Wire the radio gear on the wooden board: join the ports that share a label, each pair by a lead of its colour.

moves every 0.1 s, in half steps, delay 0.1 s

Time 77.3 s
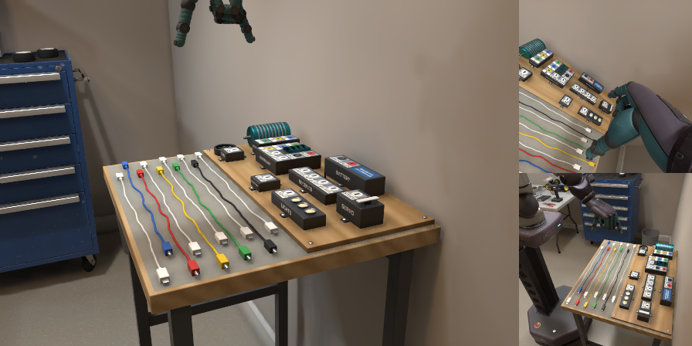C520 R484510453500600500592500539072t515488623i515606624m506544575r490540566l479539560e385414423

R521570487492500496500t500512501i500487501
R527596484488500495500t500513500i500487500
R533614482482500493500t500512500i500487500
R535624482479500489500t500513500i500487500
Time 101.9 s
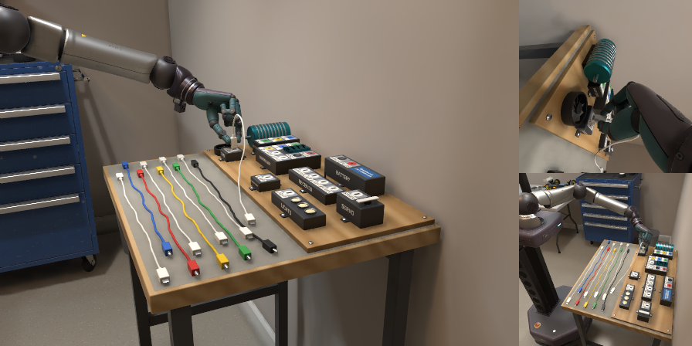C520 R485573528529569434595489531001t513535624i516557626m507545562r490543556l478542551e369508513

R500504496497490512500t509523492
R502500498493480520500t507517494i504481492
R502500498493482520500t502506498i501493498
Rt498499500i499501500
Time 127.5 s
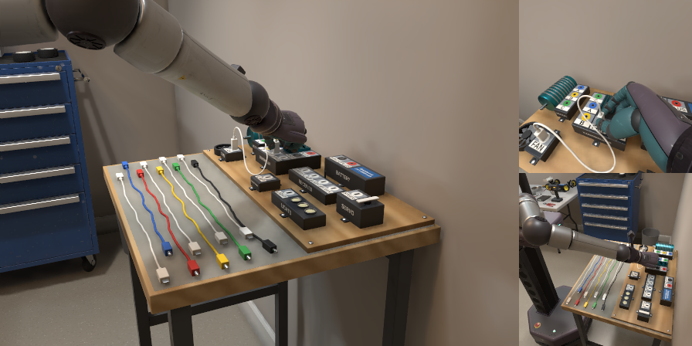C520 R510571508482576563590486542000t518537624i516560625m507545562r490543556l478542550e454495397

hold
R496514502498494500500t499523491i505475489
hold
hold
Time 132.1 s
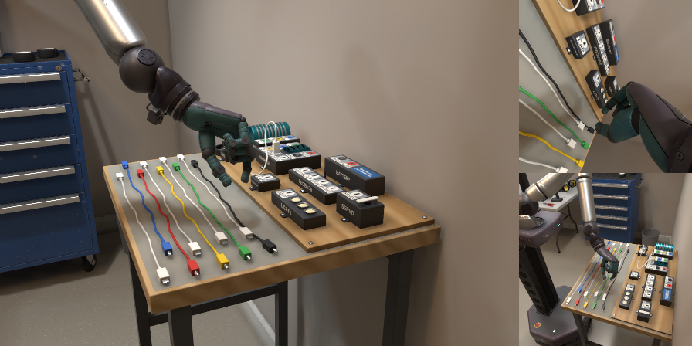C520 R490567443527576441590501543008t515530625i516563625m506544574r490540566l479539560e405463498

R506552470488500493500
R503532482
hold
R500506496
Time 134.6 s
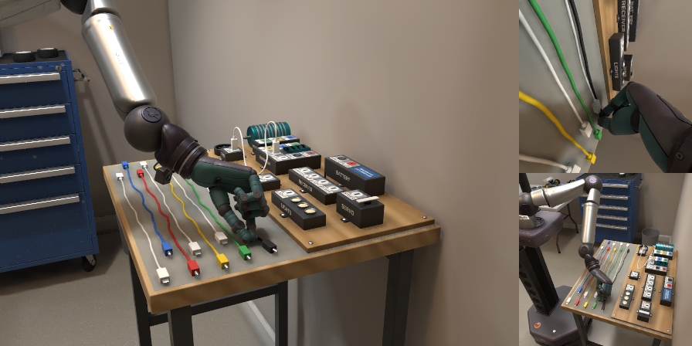C520 R496583425531568434591500543000t515541625i517551625m506544574r490540565l479539559e417489500

Rt501497499i499507500m500500501r500500501l500500501
Rt500489499i497518501m500500502r500500502
R500504496t500488500i498515500m500500502
Ri498515501
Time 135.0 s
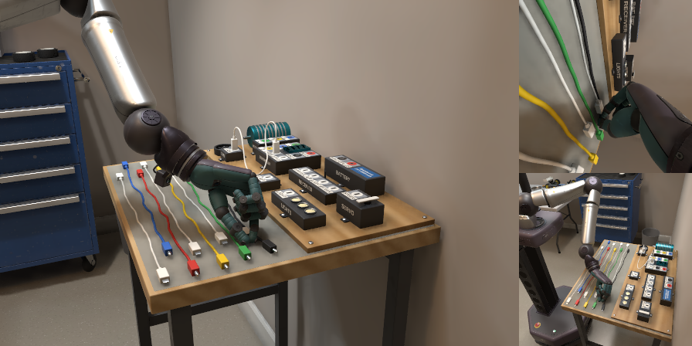C520 R496584425531568434590500543000t515537624i517554624m506544573r490540565l479539559e417490501

Ri499511500
Ri499509501
Ri499505501
R502502500t501506499i500498500
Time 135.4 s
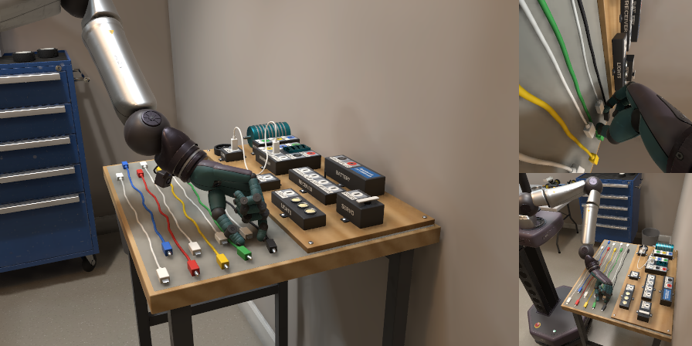C520 R496584425531568434590500543011t514529624i515568625m506544574r490540566l478539559e417491501

R504502502t502515496i502488497m500500497r500500497l501501498
R504502506t503522493i503480494
R502502508t503518494i504481494m500500497r500500497l501500497
R499500510t499486504i499506503m500500502r500500502l500500502
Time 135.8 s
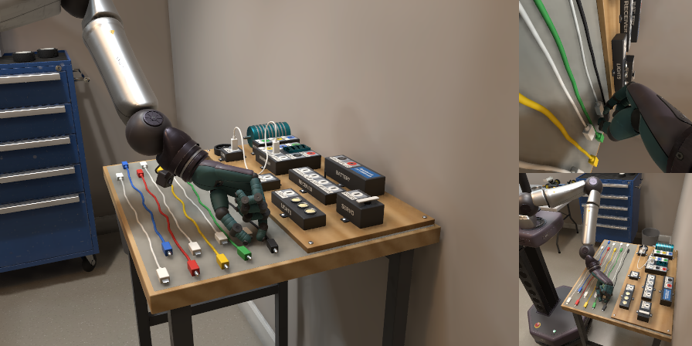C520 R496584426531568434591500543000t516543621i516559623m506544572r490540564l479540558e417491501

R495500514r500500502l500500502
R489502525i498510503l500500502
R486502531t500493501i499508502m500500501r500500501
R482502535i499506501
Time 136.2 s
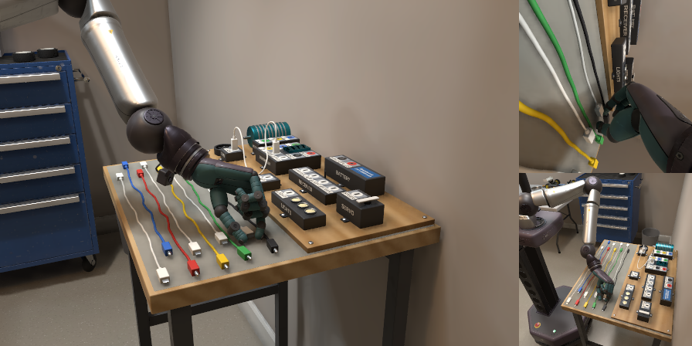C520 R496584428531568434591500542007t515531624i515562625m506544574r490540565l479540559e415491502

R482502535t501498500i499505501
R486502525
R491502515t501499500i500501500
R494502506
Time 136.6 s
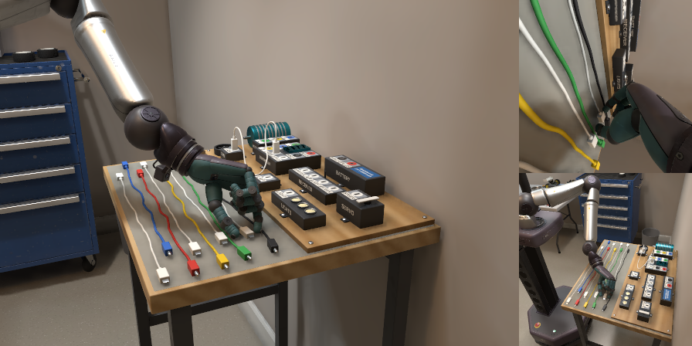C520 R493584433531568434591500542013t514528624i514568626m507544574r490540566l479539559e409491505

Ri500498499
hold
Rt501505500i501493499
hold
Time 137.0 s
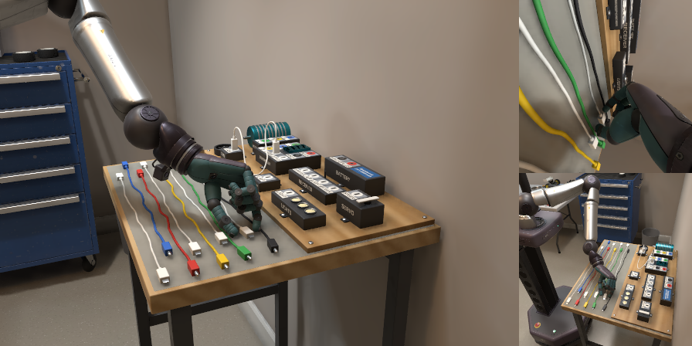C520 R493584434531568434591500543014t514527624i514568626m507544574r490540566l479539559e408491505

Rt501505500i501493500
Rt501505500i501493500
Rt501505500i501492500
Rt500505500i501490499
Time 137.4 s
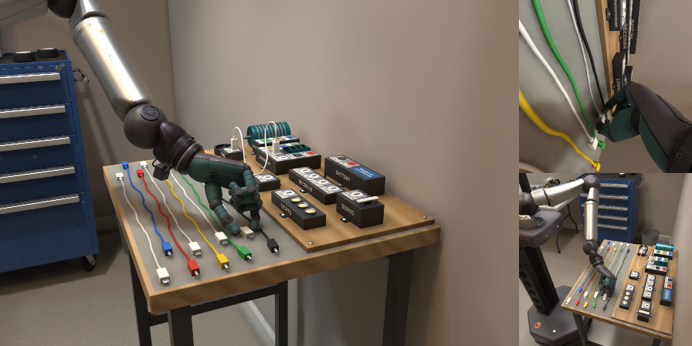C520 R493584434531568434590500543007t515532625i515565627m507543574r490540566l479539559e408491505

Rt500505500i501489499
Rt500505500i502488498
Rt501505498i502488496
Rt502513495i504481493m500500498r500500498l500500498
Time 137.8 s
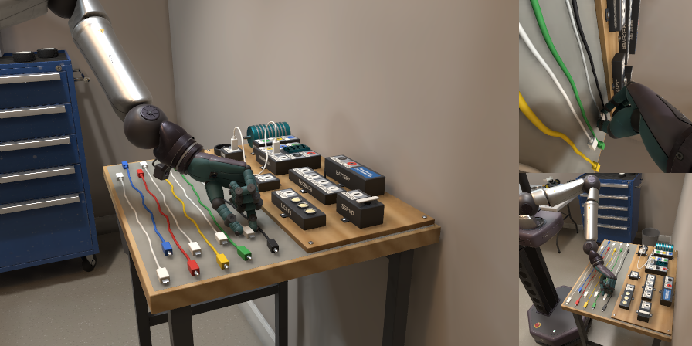C520 R493584434532568434590499543002t515536625i515561628m506543574r490540566l479539559e408491505

Rt503521491i505473489m500500497r500500497
Rt502523490i505472488m500500497l501500497
Ri505471488m500500497r500500497
Rt502521491m500500497r500500497l501500498
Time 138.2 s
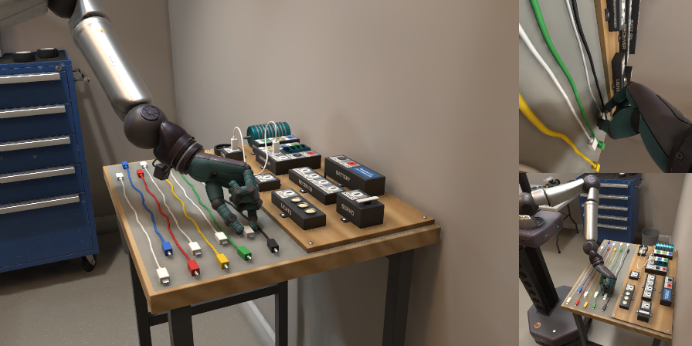C520 R493584434532568434590499543000t515538624i515561627m507544571r490540563l479539557e408491505

Rm500500497l500500498
Rm500500497r500500497l500500498
hold
Rm500500497r500501497l500501498
hold
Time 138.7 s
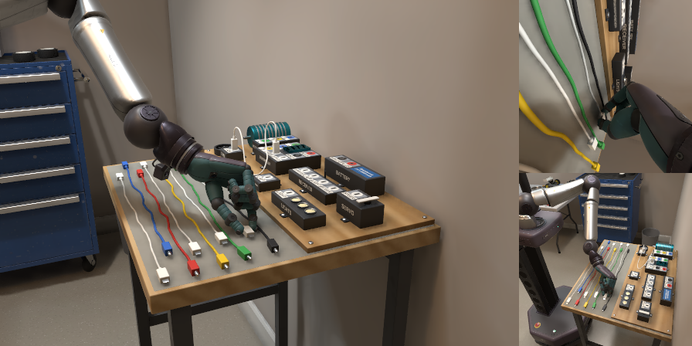C520 R493584434532568434590499543000t515538624i515561627m507544566r491540558l479540553e408491505

R496496496t503521492m500500497r499501498l500501498
R496482498
R498456504506500506500
R501428516519500509500t502516494i503480492m500501499r500502499l500501499
R502412530531502514500t502510496i503486495m500501499
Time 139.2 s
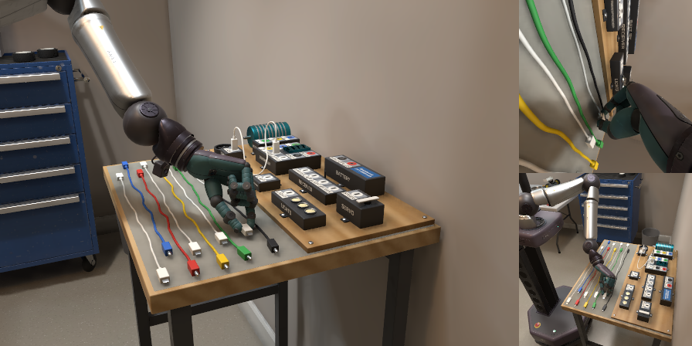C520 R493582435531569434590500543000t515536624i515559627m507544564r490541557l479541551e408487505

R503408544539502518500t502511496i502486495
R503414554543502521500t502513496i502487496
R504424560545502521500t502516495i502485495
R506434562545502521500t502518494i503483494
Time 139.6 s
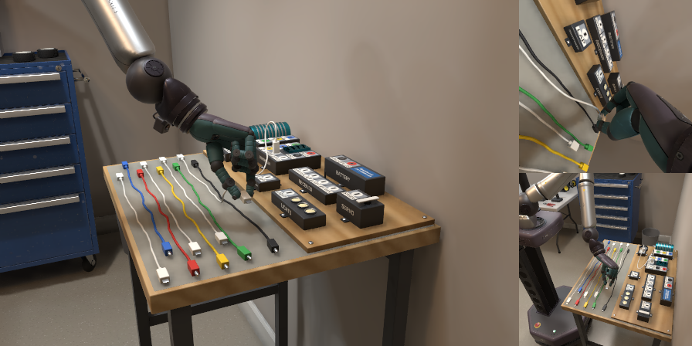C520 R493569442523582448591500542002t515535624i516558626m507545563r490543556l478542551e414456489

R508442564547500521500t503520493i504480492
R512446565547500521500t503521492i504478491
R516452563547500521500t503523491i504475490
R524456561545502519500t503524490i503475489
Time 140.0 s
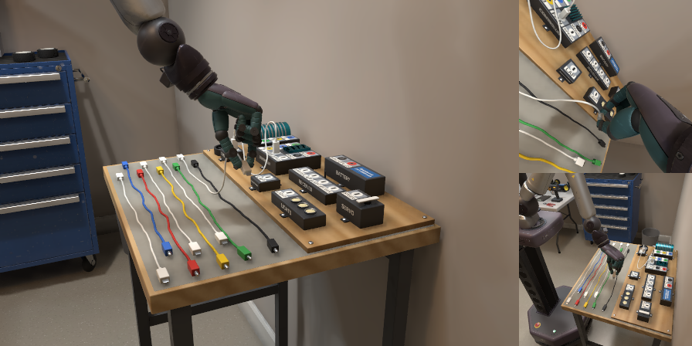C520 R494560453512595471591501541001t515536624i517559627m507545563r490543556l478542551e418435463

R529462556545502519500
R537468554545502519500
R545474551545502519500
R555480549547502519500
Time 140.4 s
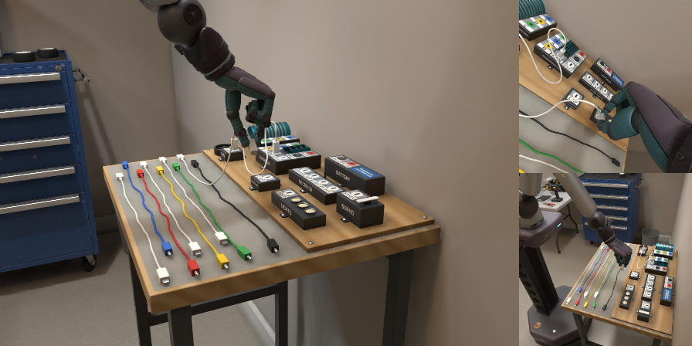C520 R497554464501600495591501541001t515536624i516559626m507545563r490543556l478542551e424431434

R565484544549502519500e575602319
R573492540549502521500
R578502537549502521500
R578518537549502521500
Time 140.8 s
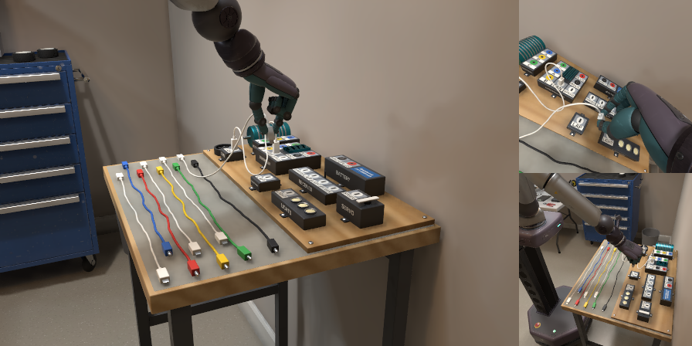C520 R508551473489597523591501541001t515536624i516559626m507545563r490543556l478542551e439449401

R575538542549502521500
R565556542547504519500
R550572539543504517500
R534576534535504514500
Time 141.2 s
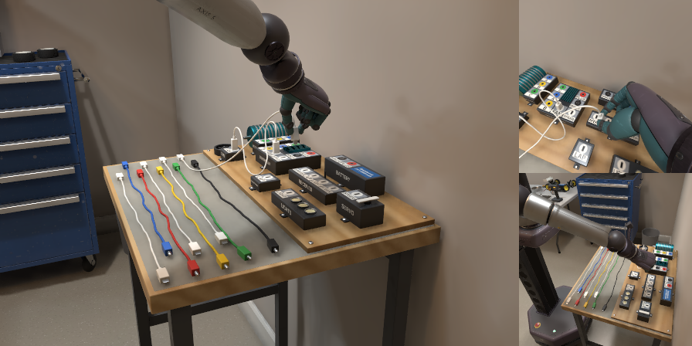C520 R519556480479587544592501540001t515536624i516559626m507545563r490543556l478542551e447471391

R518570527523502509500
R507552520t504518493i504480492
R501530512t503512497i502487496
hold
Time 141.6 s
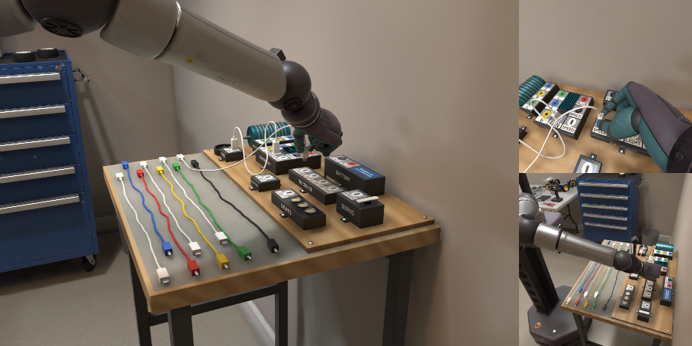C520 R524567485475578558592501539001t515536624i516559627m507545563r490543556l478542551e451492389

Rt502513496
hold
hold
hold
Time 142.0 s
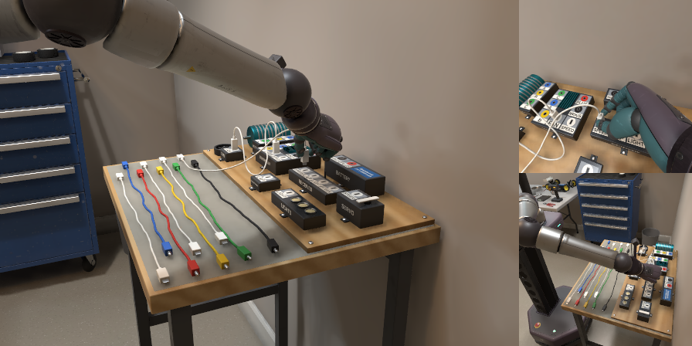C520 R524568486475578558592501539002t516536625i515559627m507545563r490543556l478542551e451494390

hold
R496498502
hold
hold
hold
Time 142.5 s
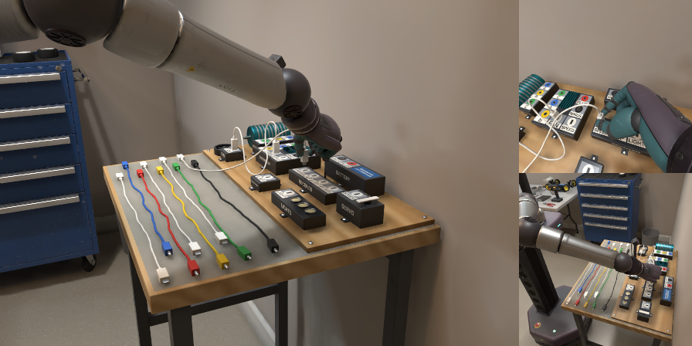C520 R524568486475578558592501539001t516536625i515559627m507545563r490543556l478542551e451494390

R498504500504500494500
R498510500505500490500
R498514500
R500512498
R498508500
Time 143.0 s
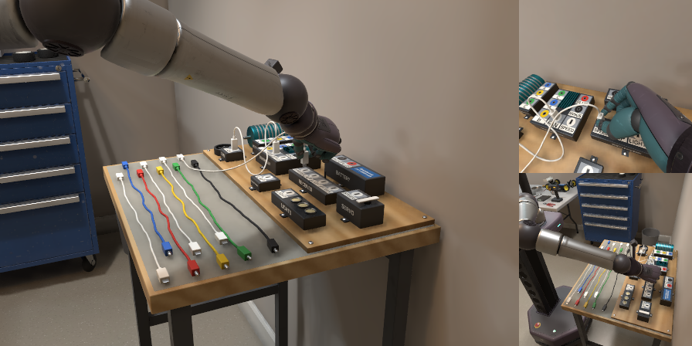C520 R524570487478577559592496539001t516536625i515559627m507545563r490543556l478542551e451497388

R498506500500500498500
R498502500
hold
hold
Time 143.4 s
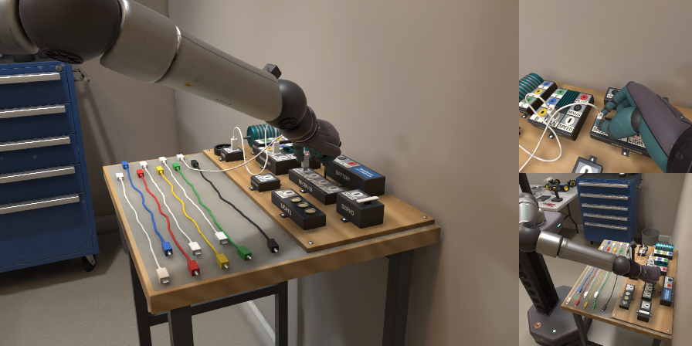C520 R524571486479577560592495539001t516536625i515559627m507545563r490543556l478542551e451498388

Rt500512496
R498500498502502498500
R498502496502506498500
R498504496502502496500
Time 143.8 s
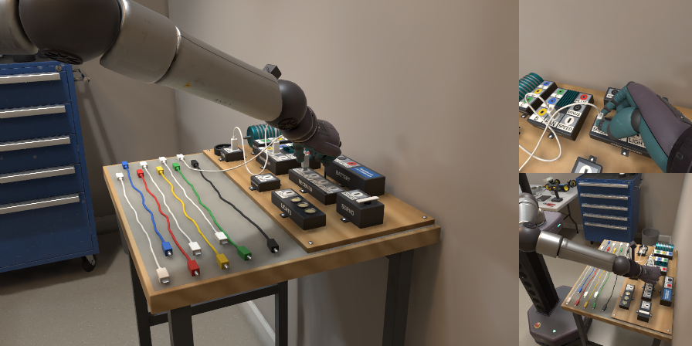C520 R524571486479577560592495539002t516536625i515559627m507545563r490543556l478542551e451498388

R498504498502492496500
R498506498502486496500t501515495i503484495
R498508498502490494500t501517494i503482494
R496510498504494492500t501519492i503479492
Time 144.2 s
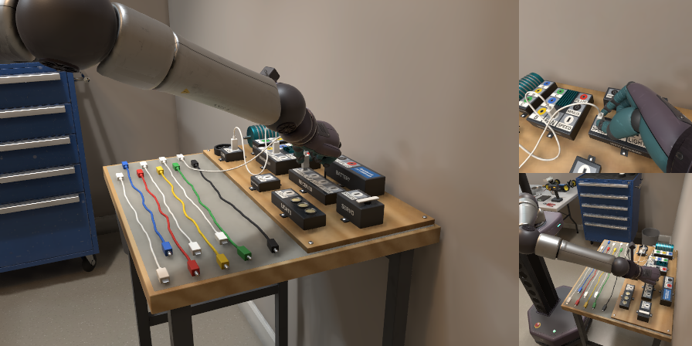C520 R524572486479577560591493541001t516536625i516559627m507545563r490543556l478542551e450501387

R494512500504488492500t501521492i504477491
R494514500504488492500t501523491i505475490
R494514500502500494500t501524490i505474489
R494514500500508498500t501523491
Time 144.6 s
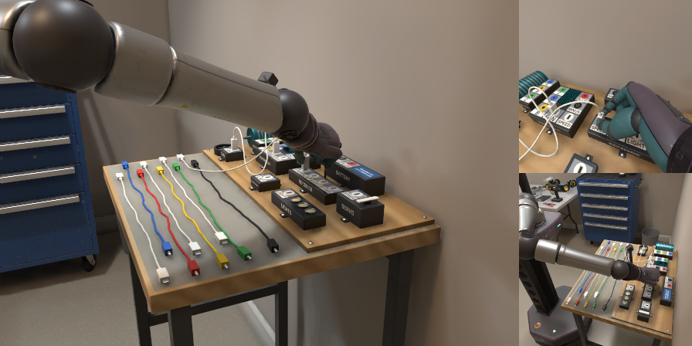C520 R524572486480577561588488545000t517537624i515559627m507545563r490543556l478542551e449507385

R494514502500502500500
R494514502500494500500
hold
R494512502
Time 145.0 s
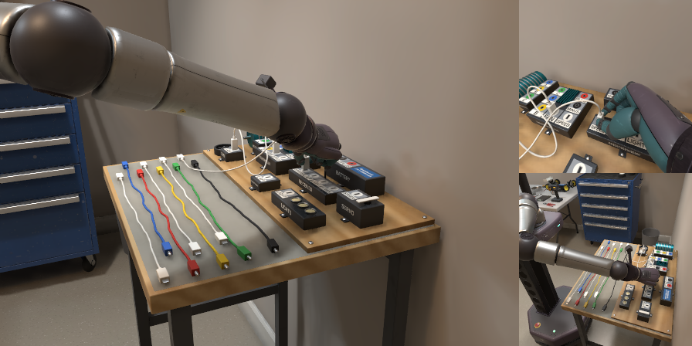C520 R524573486481576562588486544000t518537624i515559627m507545563r490543556l478542551e449508385

hold
Rt499523491
R494512502
hold
R494514504498488498500
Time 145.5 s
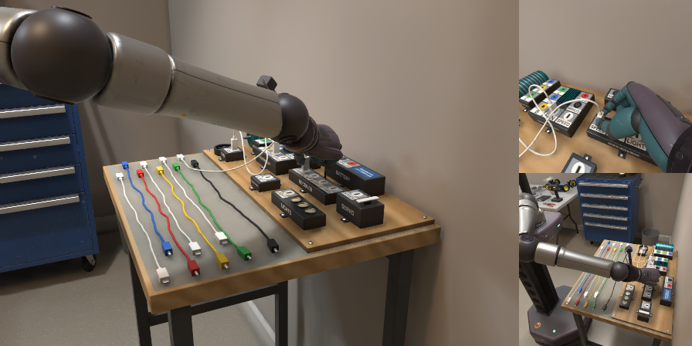C520 R524573486481576562588486545000t518537624i515559627m507545563r490543556l478542551e449509385

R496516504500478496500e501546514
R494518504500488496500t498523490i505473488e498540506
R492520502500504498500
R490520503500508498500
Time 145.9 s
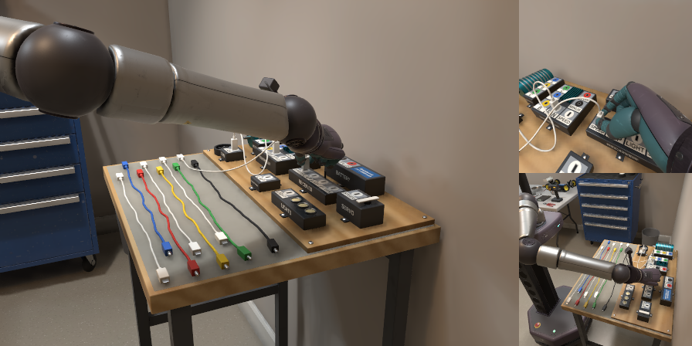C520 R524573486478576561585484551000t518537624i516559627m507545563r490543556l478542551e449513386

R492520502498500500500
R494520502498494500500t496522491
hold
hold
